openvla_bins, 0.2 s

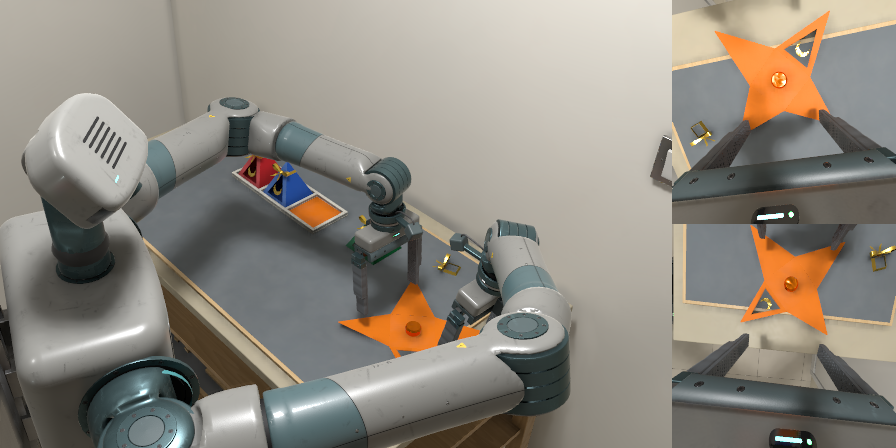R 240 210 1397, -14 69 71, 77 -38 52, 128. L 105 136 1542, 5 83 56, -76 39 -51, 128. Base. Camera 1115, 2 -79 -61

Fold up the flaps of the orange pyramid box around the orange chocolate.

124 134 139 125 130 127 255 119 122 137 125 130 126 255 128 128 128
